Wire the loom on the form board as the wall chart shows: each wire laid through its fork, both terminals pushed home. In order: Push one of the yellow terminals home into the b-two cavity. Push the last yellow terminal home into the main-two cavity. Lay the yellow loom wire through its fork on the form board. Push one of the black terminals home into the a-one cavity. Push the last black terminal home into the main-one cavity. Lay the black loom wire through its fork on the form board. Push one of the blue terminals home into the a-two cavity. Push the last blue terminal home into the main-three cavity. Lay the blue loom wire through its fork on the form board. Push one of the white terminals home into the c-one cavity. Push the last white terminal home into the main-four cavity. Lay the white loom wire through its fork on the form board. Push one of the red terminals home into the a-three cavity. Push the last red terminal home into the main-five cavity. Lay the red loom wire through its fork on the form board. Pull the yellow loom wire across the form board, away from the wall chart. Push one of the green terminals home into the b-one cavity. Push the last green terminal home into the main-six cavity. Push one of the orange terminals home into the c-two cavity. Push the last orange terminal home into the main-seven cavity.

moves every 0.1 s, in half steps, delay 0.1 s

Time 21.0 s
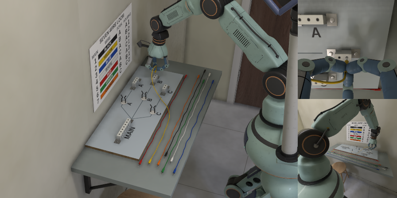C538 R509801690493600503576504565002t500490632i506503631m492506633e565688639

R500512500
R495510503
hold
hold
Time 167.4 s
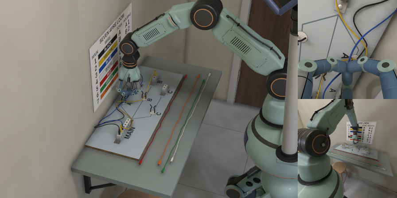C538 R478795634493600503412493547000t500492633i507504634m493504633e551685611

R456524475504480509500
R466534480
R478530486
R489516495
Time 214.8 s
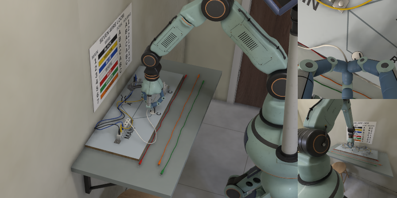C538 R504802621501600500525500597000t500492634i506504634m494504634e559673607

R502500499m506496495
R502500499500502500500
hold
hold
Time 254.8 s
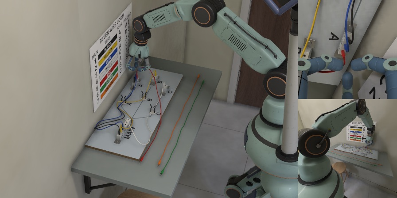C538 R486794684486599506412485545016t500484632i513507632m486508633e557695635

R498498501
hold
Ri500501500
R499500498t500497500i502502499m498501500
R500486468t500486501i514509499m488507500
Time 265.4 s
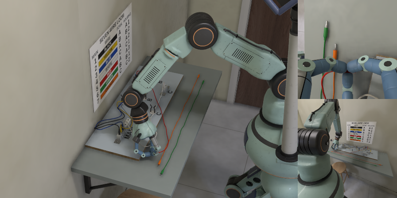C538 R505812558528591469437541566005t500491631i509503631m489507631e544690585

R481510508500502500500
R484500509501502502500
R486496512506506505500
R484492511514516510500
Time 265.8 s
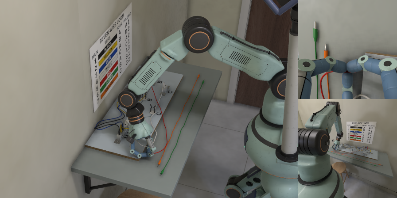C538 R502814560528591468441542569005t500491632i509502631m489506632e542693587

R487490509524530517500
R489488505534542520500
R488486501536548516500
R487488499534548513500
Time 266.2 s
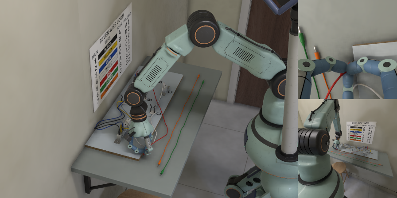C538 R498812562512597480454523586003t500491632i506503629m490507632e547686584

R484490501530542511500
R487480502522532507500
R494456502511516502500
R498452501t500503498i499499500m504495497
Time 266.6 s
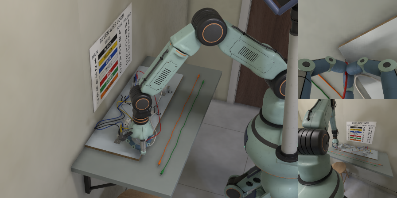C538 R495809563500600498483502598003t500490632i506504630m491508632e550681579

R501474502
R500494500
Rm505496497
hold
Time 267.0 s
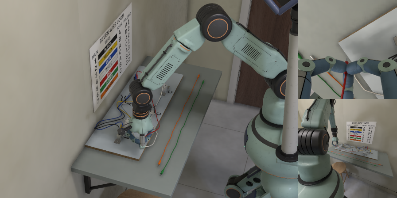C538 R495802563500600500484500599003t500490632i506504630m491507632e553678579

hold
R499454516500496500500
R499406530500490500500
R501390536501472502500
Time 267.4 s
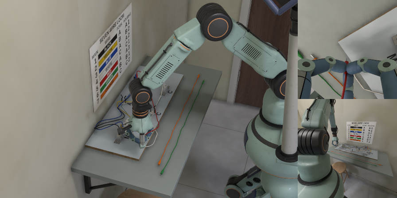C538 R494798564500600500483500599003t500490632i506503630m491507633e555676580

R500390534502450503500t500505497i497498498m506495495
R497390531505430504500i496498498
R497390531505416504500i496498497m507494495
R498390533505412504500
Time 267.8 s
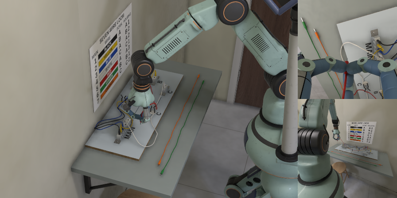C538 R494774572497600502450497587003t500490632i506503630m491507633e567664584

R497394531503414505500t500506497
R487404526503418505500
R471426518505430504500
R442462501504454502500
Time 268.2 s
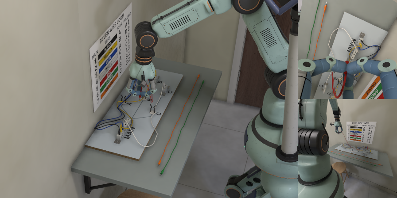C538 R493751579491600501408491538002t500491633i506504630m491507633e578656588

R415496486503476500500
R396522477500490500500
R388534473
R388538473
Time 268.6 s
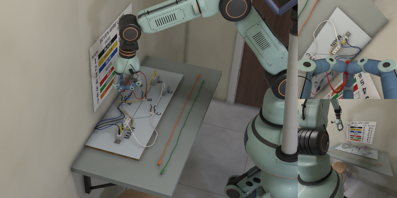C538 R476747577490600501402490515002t500491633i506504630m491507633e565665586

R395542476
R421556492
R451572510
R483584529501498502500
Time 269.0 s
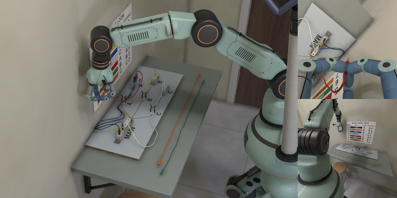C538 R454757572491600500402491515002t500491633i506504630m491507633e546687582

R510588542501492502500
R530576550500476500500
R543556551500456497500
R553536548502434496500
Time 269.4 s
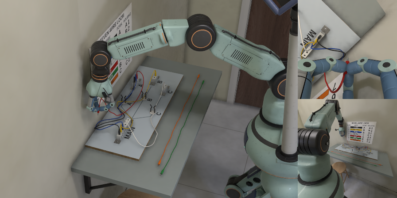C538 R455775580491600500401491506002t500491633i506504630m491507633e544690586

R560522548504418495500
R564514550504414492500
R563516549504414492500
R559524542503422493500
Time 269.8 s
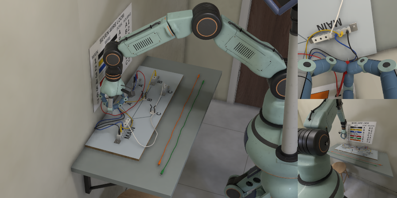C538 R468781591495600499413495451002t500491633i506504630m491507633e549682592

R553532534503436493500
R541546520502458496500
R529556507500480497500
R516538499500492497500
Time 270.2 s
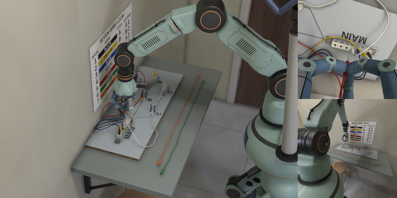C538 R479788599499600499446499416002t500491633i506504630m491507633e552679596

R504512499502498499500
hold
hold
hold
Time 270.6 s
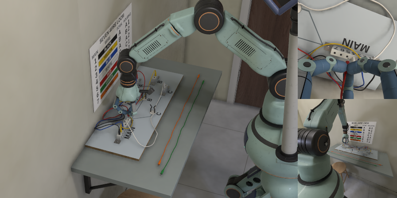C538 R481793599500600500449500414002t500491633i506504630m491507633e551680596

hold
R494518502
R486534505
R483538504
R484532501
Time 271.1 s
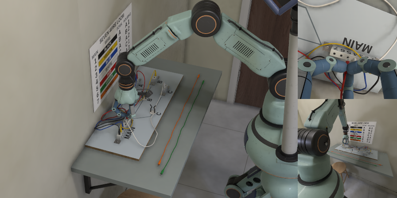C538 R479798600500600500449500414002t500491633i506504630m491507633e549683596

R487522499
R492516499
R498512497
R503510493
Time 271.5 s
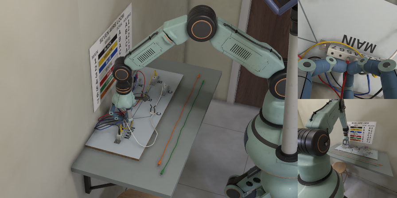C538 R477803599500600500449500414002t500491633i506504630m491507633e546688596

hold
hold
hold
hold
R504508499
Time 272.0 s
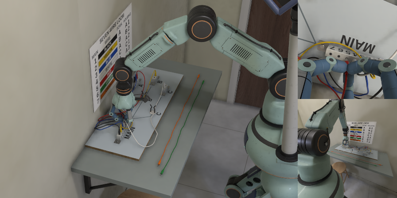C538 R477803599500600500449500414003t500491632i506504630m491507633e546688596

R506512498
R504514499
R503516500
hold
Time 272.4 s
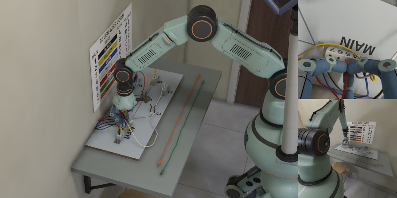C538 R478804599500600500449500414003t500491632i506504630m491507633e546688596

hold
R502510499
hold
Rt500507496i493496496m509492493
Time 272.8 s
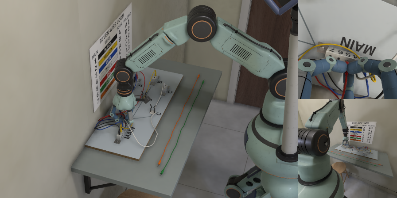C538 R478804599500600500449500414003t500491632i506504630m491507632e546688596

R502514499t500512492i487492490m515489487
R502520499t500516488i482490484m520486481
R502526499
R502530499
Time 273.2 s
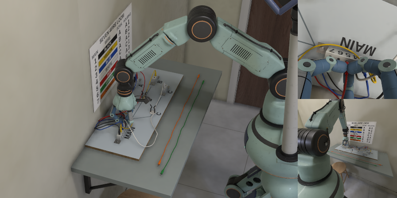C538 R478804599499600500449500414003t500491632i506504630m491508632e546688596

Rt500516488m520486481
hold
hold
R500506500
R500496500
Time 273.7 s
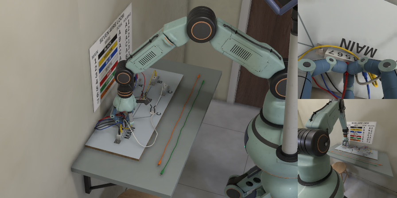C538 R478806599499600500449500414003t500491632i506504630m491508632e545689596

R500494500
hold
Rt500517486i482489482m521486479
hold
Ri482489482
Rt500511490i488493488m515489485
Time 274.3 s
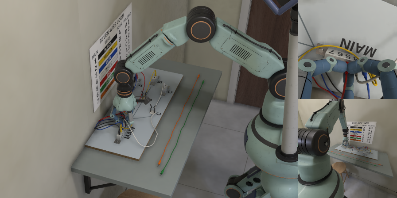C538 R478805599500600500449500414002t500491633i506504631m491507633e545688596

Rt500499497i500500497m503496494
Rt500490501i509505501m493502499
Rt500489501i511507502m491503500
R502500499t500491501i510506503m491504502
Rt500497499i504503501m496502501
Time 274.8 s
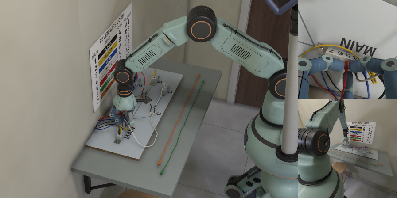C538 R478805599500600500449500414015t500483633i512507632m487508632e546688596

Rt500500499m499500500
R500496500
R501466504
R501434512500502500500
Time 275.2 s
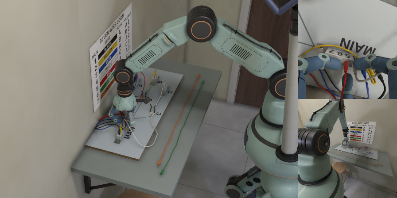C538 R478804599500600500449500414023t500480632i516510633m483510633e546688596

R501428526500508500500
R499440540500518500500
R498460546500538500500
R498478546500558500500
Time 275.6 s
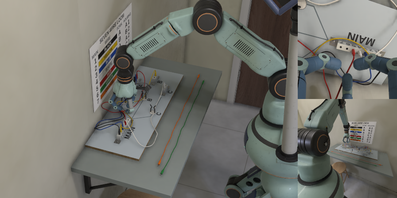C538 R478790604500600500443500418023t500480632i516510633m483510633e551681598

R500490542499572498500
R499498537502580499500
R500502534502584499500
R500500534500584500500
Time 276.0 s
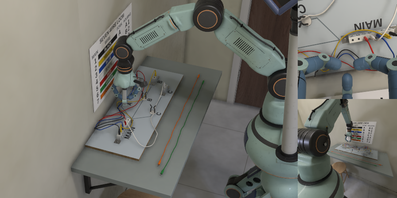C538 R478787613500600500409500458023t500480632i516510633m483510633e552681602

R499500537500580500500
R499500544500572500500
R499500562500554500500
R500500573502534499500
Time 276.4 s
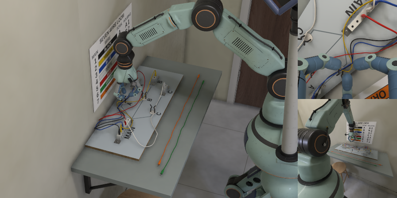C538 R477787622500600499401500517023t500480632i516510633m483510633e551683606

R501500550502516499500
R500500517
R500500500501500502500
hold
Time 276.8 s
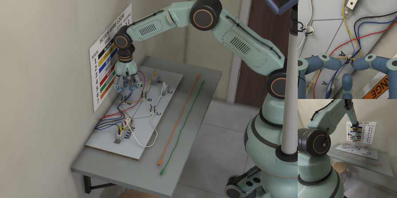C538 R477787632501600500406501533023t500480632i516510633m483510633e551685611

hold
R515534511500526500500
R527568521500552500500
R525578519500548500500
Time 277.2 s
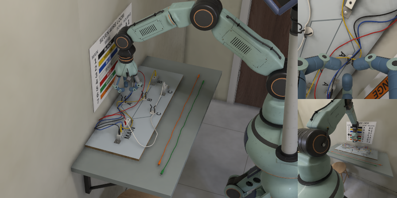C538 R479790633500600500408500540023t500481632i516510633m483510633e551685611

R518574515500534500500
R510570508500518500500
R503564500
R499552498
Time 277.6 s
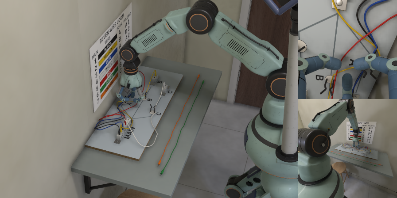C538 R483807636500600500423501563023t500481632i516510633m483510633e548692615

R500538500
R500518500
R502506499
R502504499i500500501
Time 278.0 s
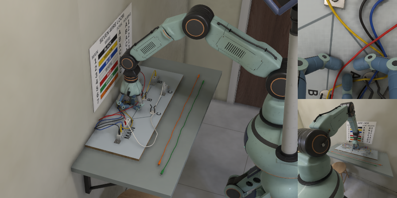C538 R482815636500600500423500564022t500481632i516510632m483509632e545697616

hold
Rt500505501i497497501m504498501
hold
Ri496497500
Rt500504500i496498500m504498500
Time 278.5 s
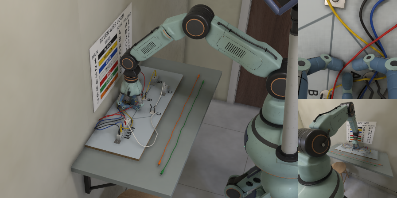C538 R483815636500600500423500564016t500485633i514508632m486508632e546696616

Rt500504500i496498500m504498500
Rt500504500i496498500m504498500
Rt500504501i496498501m504498501
Rt500504501i496498501m504498501
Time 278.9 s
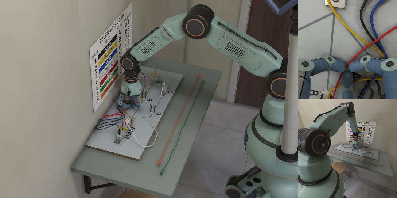C538 R483815636500600500423500563006t500489632i510506632m490506632e546697616

Rt500504500i496498500m504498500
Rt500505500i495497500m505497500
Rt500506499
Rt500502498i497499498m503498498
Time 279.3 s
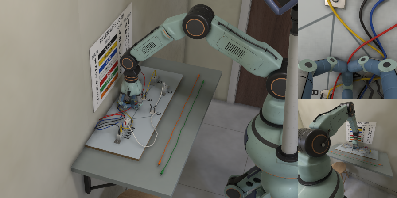C538 R483814636500600500423500563001t500492633i508504634m492505634e546696616

Rt500505496i494496495m506496495
Rt500506496i493496495m507496495
R500502500
R501476502
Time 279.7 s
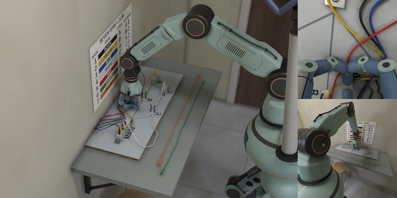C538 R483814636500600500423500563000t500493633i507504633m493504633e546696616

R501446504
R500430507
R499432506500498500500
R489442498502492503500
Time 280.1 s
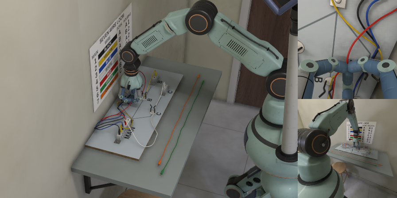C538 R483805637500600500423500563000t500494634i507504634m493505634e549691615

R476456487503482505500
R461476471507468510500
R446492462508460514500
R448508461506464513500
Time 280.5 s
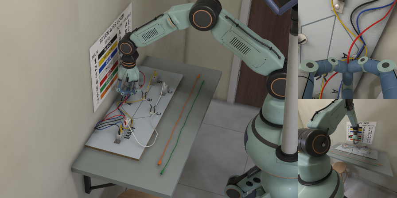C538 R477795634495600503415494552000t500494634i507504634m493505634e550686612

R454520466504472509500
R462530473503484505500
R472536481
R485524489
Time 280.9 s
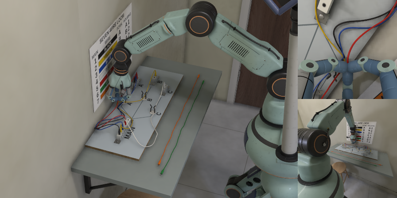C538 R467799627488599505406487532000t500494634i507504634m493505634e546691608

hold
hold
hold
hold
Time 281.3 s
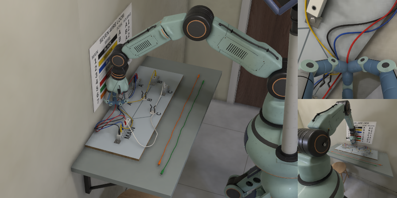C538 R465802626487599505406486532000t500493634i507504634m493505634e545694607

hold
R502514499
R502530499
R500536500498500501500
R500532500
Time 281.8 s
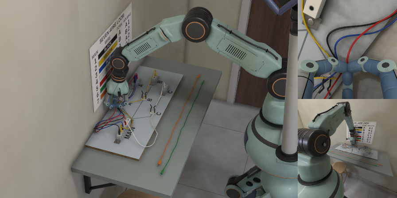C538 R465806626487599505406486532000t500493634i507504634m493505634e544695608

R501532502
R502532503
R505524511
R507514517
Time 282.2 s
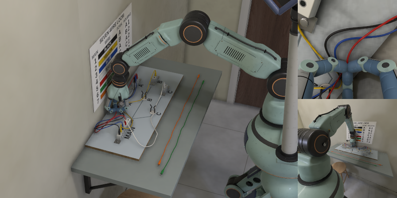C538 R466813627487599504406486532000t500493634i507504634m493505634e542699609

R505506511
hold
hold
R505500511502494499500
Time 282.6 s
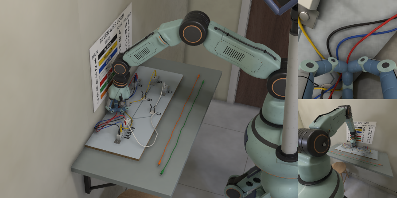C538 R466814628487599504406486532000t500493634i507504634m493505634e542700610

R510500518500486497500
R511500519500482497500
R511502519502482499500
R507500510502490499500
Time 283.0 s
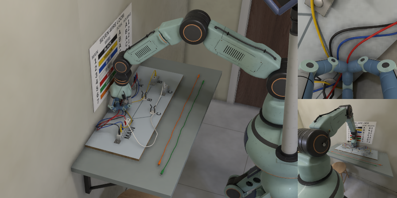C538 R468814632488599504403487522000t500493634i507504634m493505634e543700612

R502500503
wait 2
Rt500505496
Rt500502497i497498496m504497496
Rt500496498i502501498m498501498
Rt500492499i506503499m494503499
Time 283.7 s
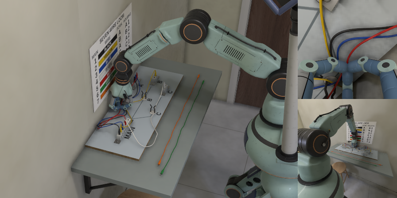C538 R469814633488599504403488519000t500493633i507504633m493505634e543700612

Rt500492500i506503500
Rt500494500
Rt500496500
hold
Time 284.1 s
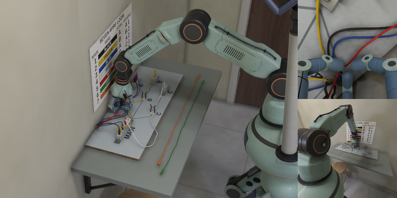C538 R469814633488599504403488519014t500485632i513507633m487507633e543700612

R500498500t500498501
R500488500t500499501
R500476500
R499466498t500501500
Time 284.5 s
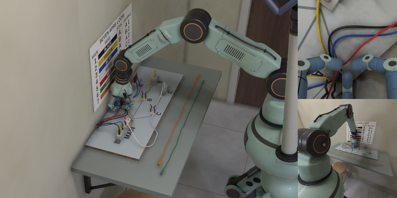C538 R469812633488599504403488519016t500483633i513508633m487508633e543699612

R498460494t500502500
R498448490
R495444486
R496464491
